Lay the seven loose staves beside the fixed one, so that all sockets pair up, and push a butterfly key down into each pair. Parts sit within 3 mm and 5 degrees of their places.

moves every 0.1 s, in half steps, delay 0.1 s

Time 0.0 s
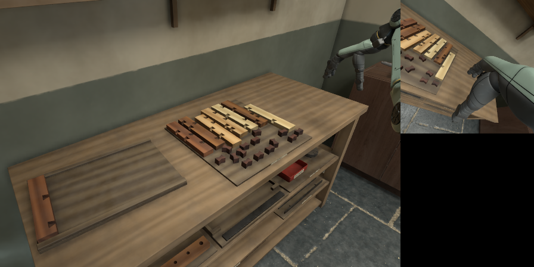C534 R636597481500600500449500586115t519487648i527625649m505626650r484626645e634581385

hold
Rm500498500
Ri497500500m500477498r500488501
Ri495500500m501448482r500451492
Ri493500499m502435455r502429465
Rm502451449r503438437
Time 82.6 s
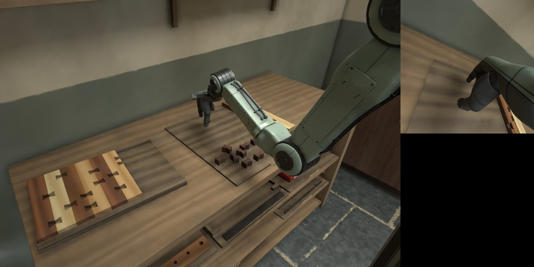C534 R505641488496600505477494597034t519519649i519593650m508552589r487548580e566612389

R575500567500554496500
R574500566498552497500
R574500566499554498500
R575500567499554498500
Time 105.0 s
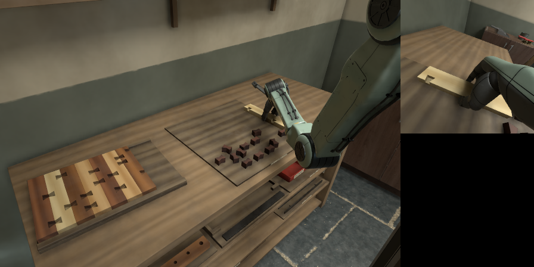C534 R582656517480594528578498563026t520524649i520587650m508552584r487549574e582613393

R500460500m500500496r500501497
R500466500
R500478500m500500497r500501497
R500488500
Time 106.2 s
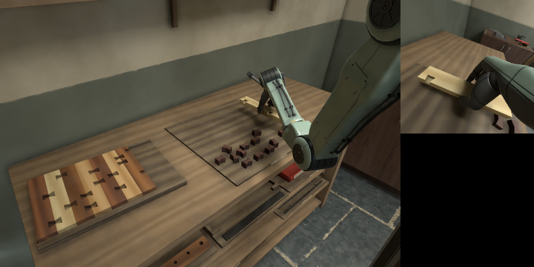C534 R572643511480594528578497562027t520525649i519588650m508553576r487551567e579614391

R395500432500502500500
R392500431
R392500431498502501500
R394502430
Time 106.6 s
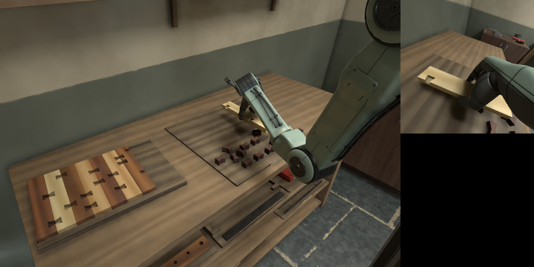C534 R548643495481594530579496561026t520525649i519588650m508553576r487551567e575616383

R392502431
R393500433498502501500
R395500432
R394500430
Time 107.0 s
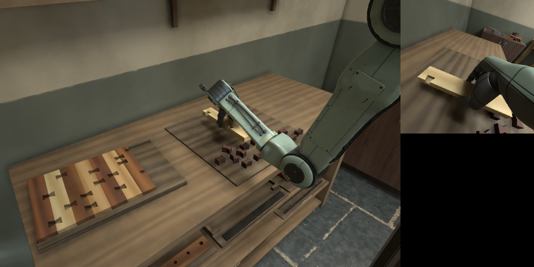C534 R525643480482594530580496559026t520525649i519588650m508553576r487551567e568615380

R392500431498500501500
R393500433498502501500
R392500431
R392500431
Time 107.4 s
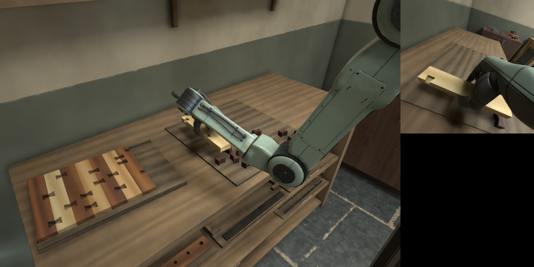C534 R501644465482594530581496558026t520525649i519588650m508553576r487551567e558613379

R392498431497502502500
R392498431
R395500432498500501500
R398500433498500501500
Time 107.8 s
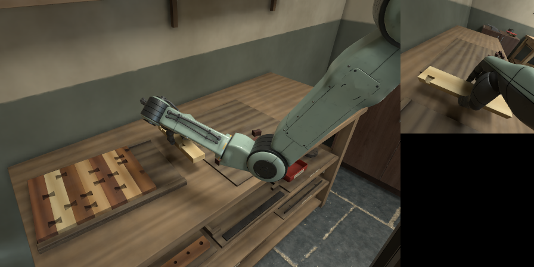C534 R477644450482594530582497557026t520525649i519588650m508553576r487551567e543607379

R403502439498502501500
R436510459
R470518481
R488520491
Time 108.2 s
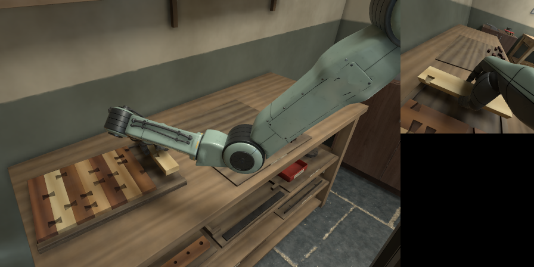C534 R458645437483594531583497556027t520525649i519587650m508553576r487551567e527598376

R492514495
R495510496
R496504498
hold
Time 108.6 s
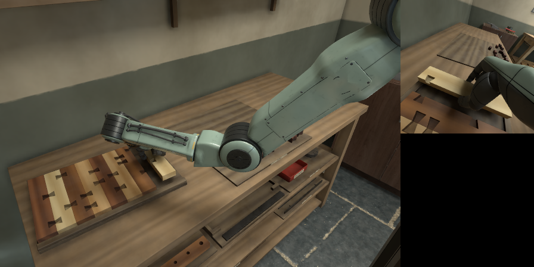C534 R455649435483594530583497556027t520525649i519587650m508553576r487551567e525597376

R500500500
hold
hold
hold
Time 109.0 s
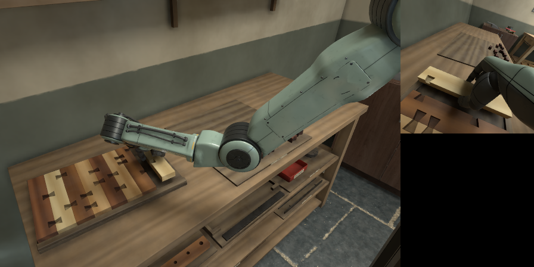C534 R455649435482594530583498556027t520525649i519587650m508553576r487551567e525597376

R502506499504500502500
R502516496508500505500
R502520496505500504500
R501518497
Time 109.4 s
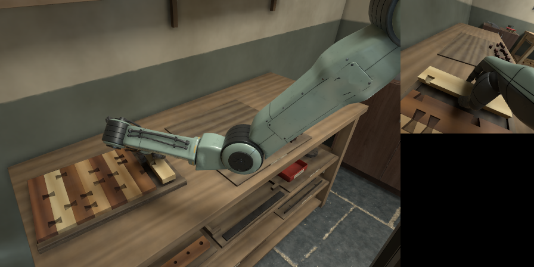C534 R455652435481592533583498556027t520525649i519587650m508553576r487551567e526598375

R501512497t501524494m500501499r500501500
R502506496
R504500495
R504500495499500498500
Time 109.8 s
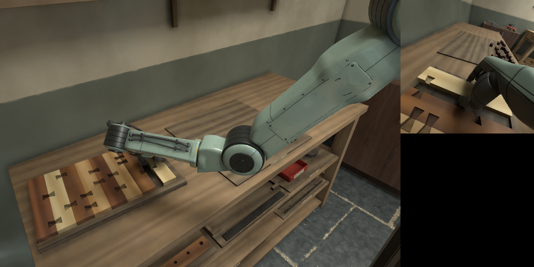C534 R456654434480592533583498556027t519525649i519588650m508554576r487552567e527599375

R502504499496500498500
R500508500494500497500
R498506501
R498504501499500498500t501517496i503482496
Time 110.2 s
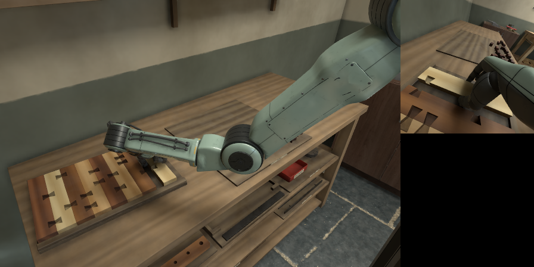C534 R456656434482594530583498556027t519525649i519588650m508554576r487552567e526598375

Rt501506499i501494499
Rt501500500i500501500
Rt500499500
Ri500501500
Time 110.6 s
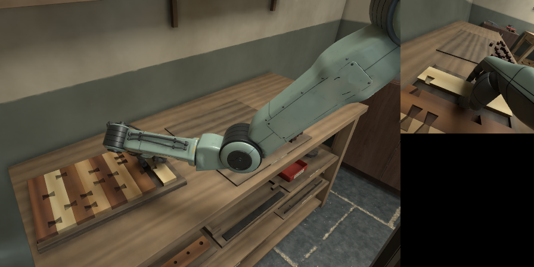C534 R456656434482594530583498556029t519523649i520589650m508554576r487552567e526597375

hold
Rt500498500i500503500
Rt500496500i500504500
Rt500496500i500504500
Rt500496500i500501500
R500498500498500501500t500496500
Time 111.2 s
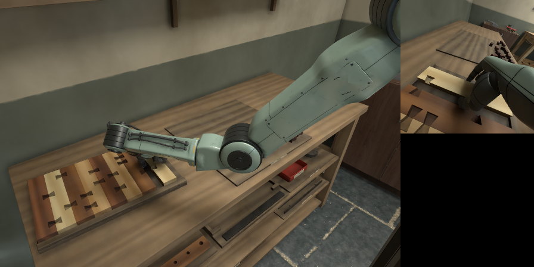C534 R456656434482594530583498556033t519521649i520594650m508554576r487552567e526598375

R504492502491500512500
R506484506484500524500t500496500
R508484505481500527500m500499502r500499502
R504486502481500527500t500501500m500499507r500498506
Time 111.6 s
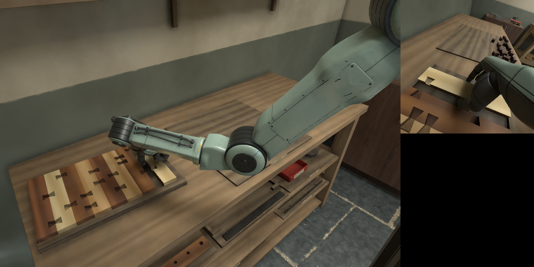C534 R456654435474593524582509556037t519518649i520593650m508554576r487552567e531601376

R492492495489500516500r500497508
R482498490t500502500m500500507r500498508
R476500484i500499500m500500507r500499506
R477500485
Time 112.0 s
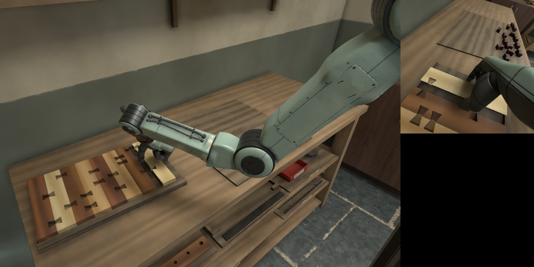C534 R454652433462591516580525554036t519519649i520594650m508553583r487549575e534603377

R485500490
R491500493i500498500
R495500496
R499498498
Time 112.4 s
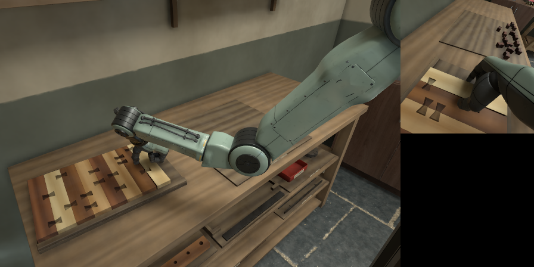C534 R451652431462591516580524554035t519519648i520594650m508553588r487548578e532601377

R501490502502500499500
R504480502504500495500
R500468500510500485500
R496464498514500480500m500500501
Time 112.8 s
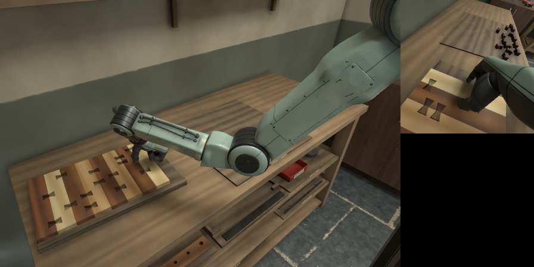C534 R451650431463591517581522555034t519519648i520592650m508553588r487548579e531601377

R494474497509500488500i500501500r500500501
hold
hold
hold
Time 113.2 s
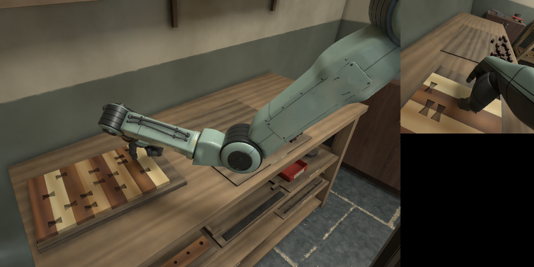C534 R450645431472593523582511556034t519519648i520593650m508553589r487548579e526598376

Rm500500501
R505498501t500501500i500498500
R523482507501496497500t500505500i500494500
R547468516501492497500t500508500i500491500
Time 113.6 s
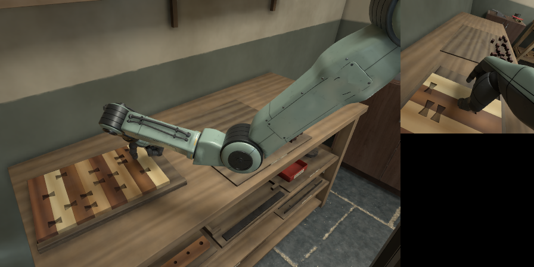C534 R451645431472593523582511556034t519519648i520593650m508553590r487548579e527598376

R574468526501488497500t500511500i500489500
R590474530501484495500t500510500i501489500
R604476534502484492500t500510500i501494500
R613476533502484492500t500501500
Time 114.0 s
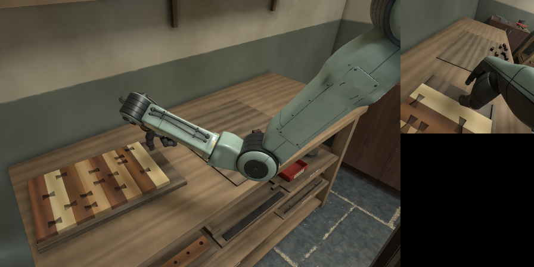C534 R466638436473594521577508563018t519529649i520581650m508553590r487548579e539606376

R619474532504484491500t501504499i501493498m500500499r500500499
R621472531504484491500t500499500i500498500m499500500r500500501
R620474529502484492500t500503500i500498500
R621474528504486491500t500506499i500495499m500500499r500500499
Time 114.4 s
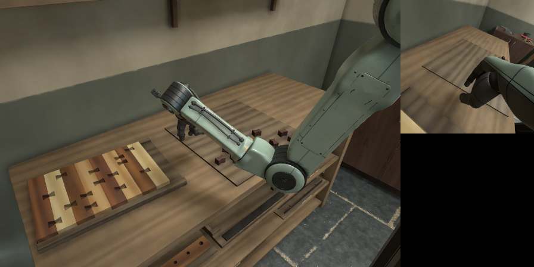C534 R492632443475595519568503573010t520534648i521574649m508553589r487548579e558614374

R621474528504486491500t500501500i499500500m500499500r500500499
R618474528504486491500t500500501i500499500r500500499
R600476524504488491500t501506499i501494499m500500499r500500499
R577482517503492494500t500500501i500502500m500500501r500500501
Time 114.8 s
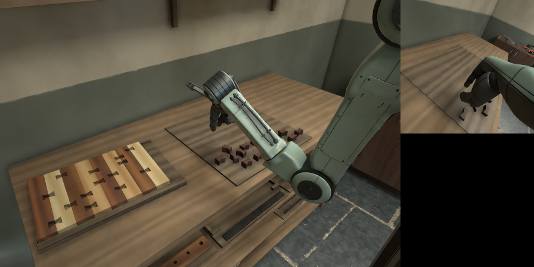C534 R519626449479596518559498580008t520536648i521574650m508552589r487548579e575618369

R546490510502496496500
R516498504t499497501i499506501m500500501
R501500502
hold
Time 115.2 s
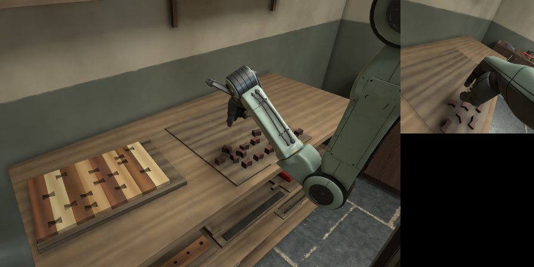C534 R530623452481596518556496583008t520537649i521575650m508552590r487548580e580618366

hold
R500504500
R500516500e500516500
R500532500e498534501
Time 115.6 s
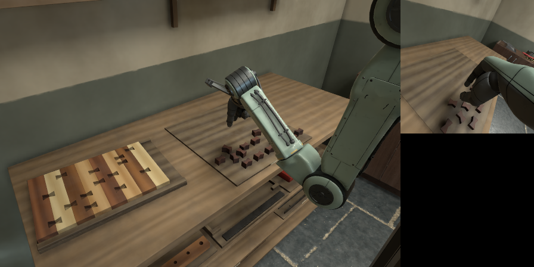C534 R530624452481596519556495583008t519537649i521576650m508552590r487548580e580618366

R500544500e502542499
R500550500e504540495
R500548500e502540496
R500542500e502540499
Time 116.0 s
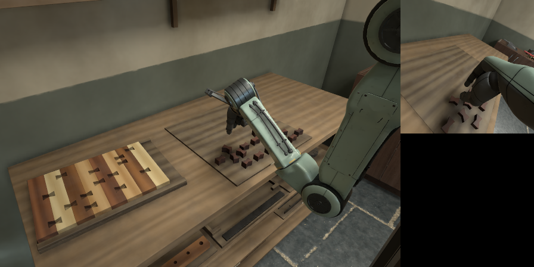C534 R530633452481596519556495583008t519537649i521576650m508552590r487548580e581627365

R500538500e500540500
R500536500e498540501
R500538500e500540500
R500538500e500540500
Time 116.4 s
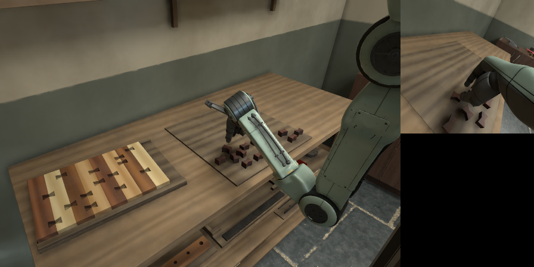C534 R530642452481596519556495583008t519537649i521576650m508552590r487548580e581636365

R500530500e496540505
Re494526506
R500502500
hold
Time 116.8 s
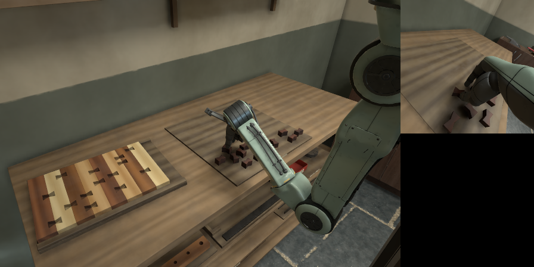C534 R530648452481596519556495583008t519537649i521576650m508552590r487548580e580643366

hold
hold
R489512504500498500500
R480522509
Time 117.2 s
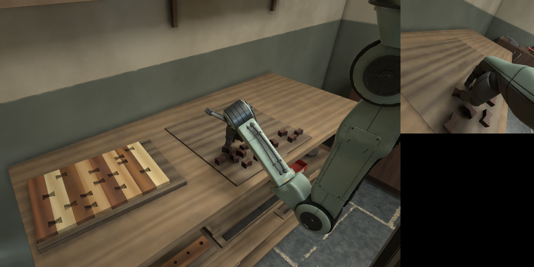C534 R530648452481596519556495583008t519537649i521576650m508552590r487548580e580643366

R485526506
R496526500
R502518499
R500510500t500504499i500499500
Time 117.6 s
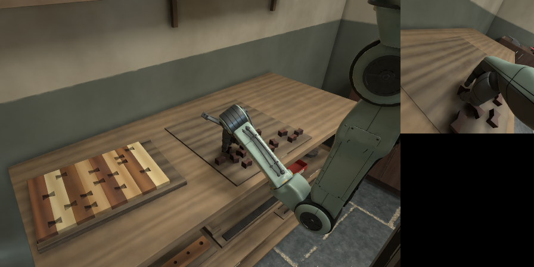C534 R527654453481596518555495583008t519537649i521576650m508552590r487548580e581643365

Rt500507500i500496501
R500502500i500496500
Ri500495500
Rt500501500i500498500
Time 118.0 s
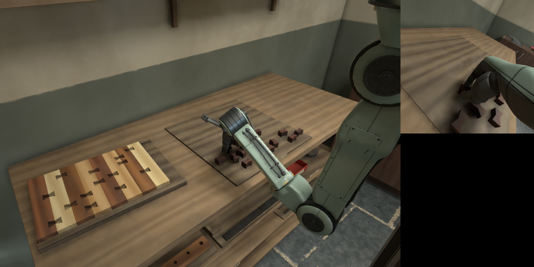C534 R527655453481596518555495583002t519542649i521573651m508552590r487548580e581643365

Rt500504498i501494498m500500499r500500499
R500498500t500507498i501492498m500499496r500500496
R500486500t501507498
R500470500t501508498m500500496r500500496
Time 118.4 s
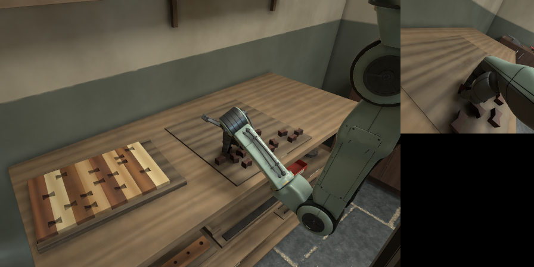C534 R527655453481596518555495583000t519542649i521571650m508552589r487548578e581643365

R496450498500498500500m500500496r500500497
R484438493500496500500m500500496r500500497
R447452478499488498500t501507498m500500496r500500497
R408474462499480498500m500500496r500501497
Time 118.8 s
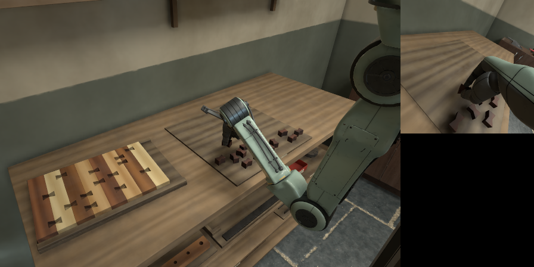C534 R526645452480596518554495584000t519543649i521571651m508552583r487549574e577643369

R389490454500476500500
R385498452500474500500m500501497r500501498
R385500452498474501500
R384500453498474501500r500501498
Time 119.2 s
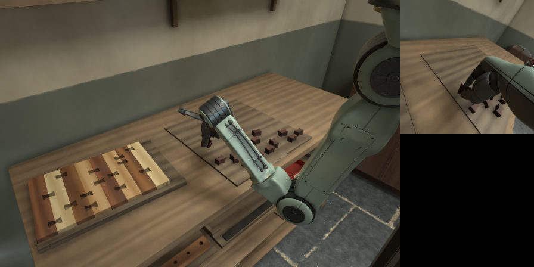C534 R503641443479597515539494592000t519543649i521571651m508552579r487550571e567641371

R383500451499474503500
R383500451499474503500
R383502451498474501500
R384502453498474501500
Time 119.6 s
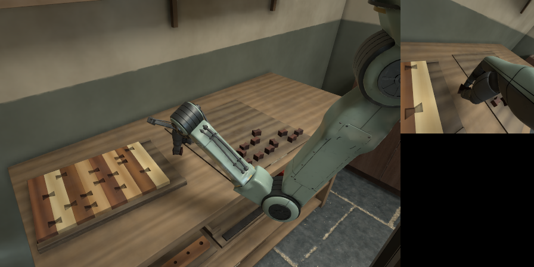C534 R477641432476597510520494598000t519543649i521571651m508553578r487551569e555638372

R385502452499474503500
R383500451499472503500
R383500451499472503500
R383500451499474503500
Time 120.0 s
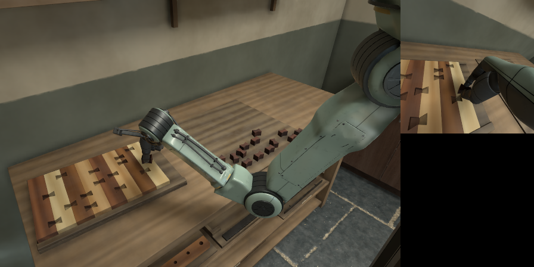C534 R451641420475597505501495600000t519543649i521571651m508553578r487551569e541633371

R383500451499474503500
R384500453499474503500
R384502453499474503500
R385500452499474503500
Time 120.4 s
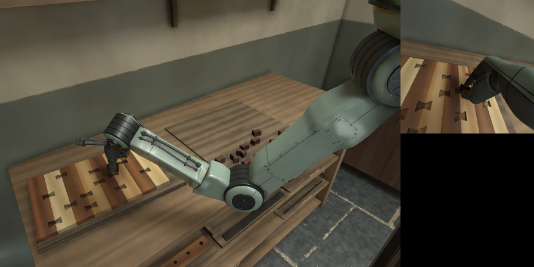C534 R425641409475597500481495598000t519543649i521571651m508553578r487551569e527624369

R386500453499474503500
R389500454499476503500
R401500458499478503500
R414502465499480503500
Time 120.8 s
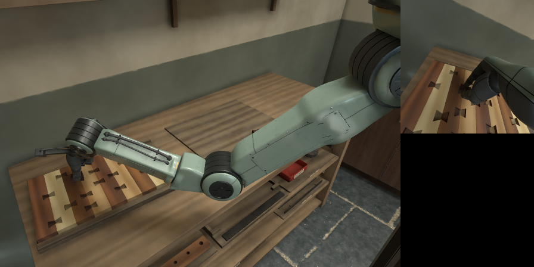C534 R400641398475597495463495593000t519543649i521571651m508553578r487551569e512611367

R424504470499482503500
R448512479499488503500
R473520490499494503500
R485520495
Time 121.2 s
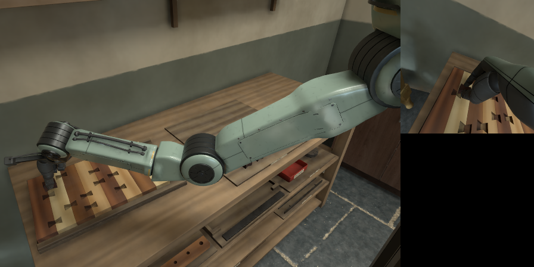C534 R384642391476597492451496587000t519543649i521571651m508553578r487551569e501598366

R489514497499498503500
R494510497
R497508499
hold
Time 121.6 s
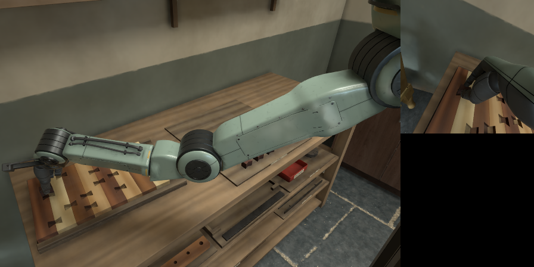C534 R381646390475597491450495586000t519543649i521571651m508553578r487551569e500596366

R498500501
hold
R500500500
hold
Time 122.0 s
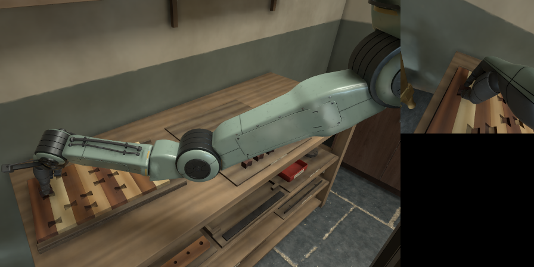C534 R380646390475596491450495586000t519543649i521571651m508553578r487551569e499595366

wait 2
R503502501
R504506500498502501500
R502508499
R500508500
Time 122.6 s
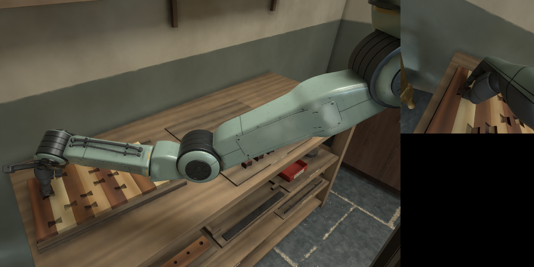C534 R381647390475596491450495587000t519543649i521571651m508553578r487551569e500596366

R500508500
R502508499
R502508499
R500508500
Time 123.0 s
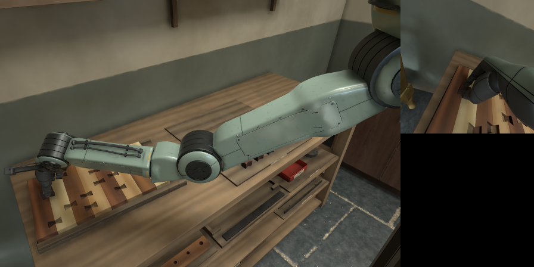C534 R381649390475596490451496587000t519543649i521571651m508553578r487551569e500596366

hold
hold
hold
hold
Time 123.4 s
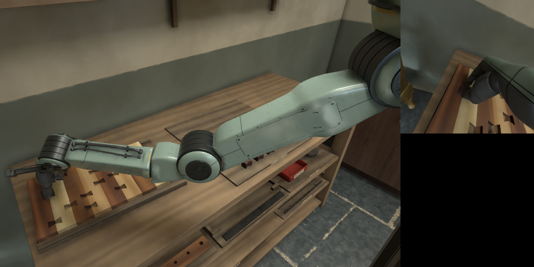C534 R381650390475596490451496587000t520543649i521571651m508553578r487551569e500596366

hold
hold
Rt501503499i501496499
Rt500499500i500499500
